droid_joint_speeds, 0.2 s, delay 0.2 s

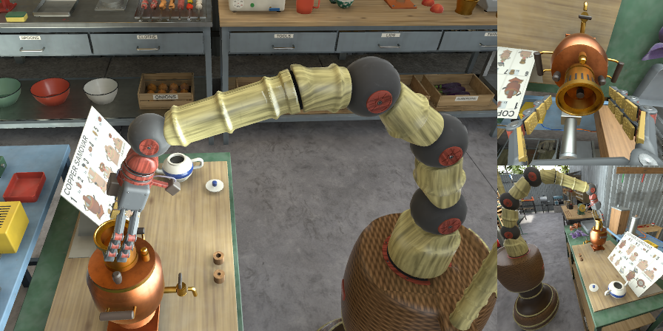R joints -12 18 24 65 3 50 -8, 779 176 333, 36 12 -92, -32 95 0, 112. Torso joints 151. Camera 458 771 1072, 4 -76 -65, -100 -8 3

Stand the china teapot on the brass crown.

[0.08, -0.19, -0.05, 0.09, -0.03, 0.17, 0.03, 0.00, 0.000]
